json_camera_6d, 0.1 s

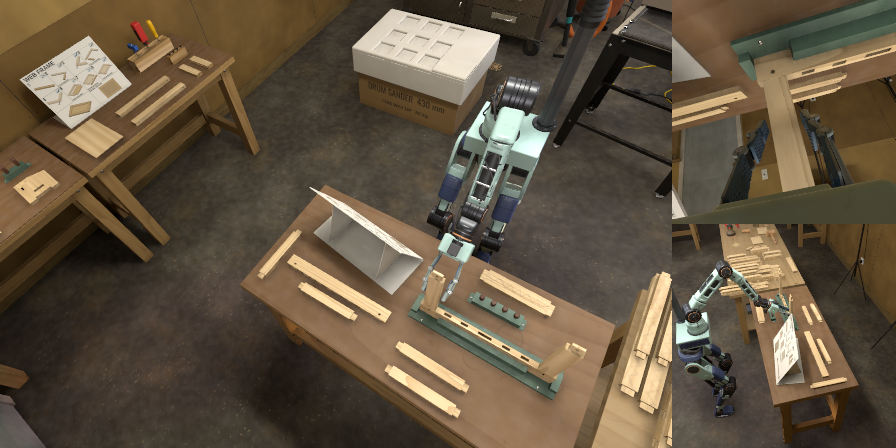R 322 213 1252, -40 91 15, 82 42 -39, 57. Base. Camera 1353, -11 -55 -83
{"arm": {"position": [0.322, 0.213, 1.252], "rotation": [0.412, 0.031, 0.911, 0.821, 0.422, -0.386], "gripper": 0.057}, "base": [0.000, 0.000, 0.000]}

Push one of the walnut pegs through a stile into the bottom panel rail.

{"arm": {"position": [0.334, 0.189, 1.249], "rotation": [0.437, 0.032, 0.899, 0.809, 0.423, -0.409], "gripper": 0.057}, "base": [0.000, 0.000, 0.000]}
